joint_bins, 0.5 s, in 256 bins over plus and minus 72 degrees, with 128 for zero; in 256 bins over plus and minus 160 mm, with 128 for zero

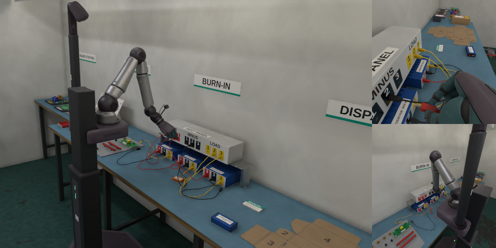R joints -7 39 -14 132 60 -35 42, 453 -153 236, 55 -5 -84, -9 -100 0, 1, tips 16 35 124, 17 58 125, 7 45 63, -10 42 56, -22 42 51. Torso joints 855. Base. Camera -727 -1516 887, 65 70 -29, 74 -67 5

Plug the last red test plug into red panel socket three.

112 145 140 114 154 119 123 0 129 129 127 128 128 128 128 128 128 128 129 127 128 128 128 128 128 128 128
